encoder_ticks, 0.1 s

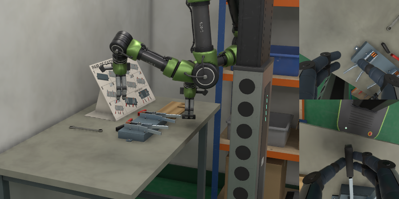R joints -57 -30 111 -29 -104 -53, 197 -127 853, -1 6 -100, -32 95 6, 8, tips 0 -13 145, 12 13 145, -12 12 146. L joints 14 -15 129 38 -97 120, 379 228 1025, 0 0 -100, 55 -83 0, 32, tips 0 25 145, 12 -24 147, -12 -24 147. Torso joints 772. Base. Camera -480 1904 1549, 38 -88 -28, -92 -40 0
1401,1706,3314,1717,868,1448,8,0,-13,145,12,13,145,-12,12,146,2210,1879,3518,2476,943,3413,32,0,25,145,12,-24,147,-12,-24,147,772,0,0,2048

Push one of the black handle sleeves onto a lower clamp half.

1384,1722,3303,1708,836,1459,0,0,5,137,12,-2,138,-12,-5,139,2210,1879,3518,2476,943,3413,32,0,25,145,12,-24,147,-12,-24,147,772,0,0,2048
